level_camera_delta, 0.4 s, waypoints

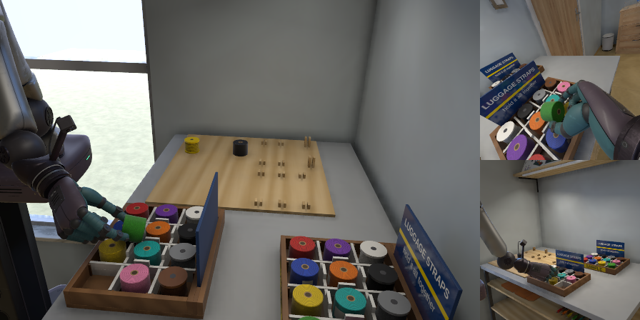R -202 386 553, 78 60 17, 21 0 -98, 26, tips 15 17 124, 15 73 125, 7 43 67, -10 41 59, -21 40 53. Base. Camera 455, 1 41 91, 100 -2 0

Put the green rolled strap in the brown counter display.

R500474496500500500485t500510499i501490498m500500497r500501499l500501498 B500499500
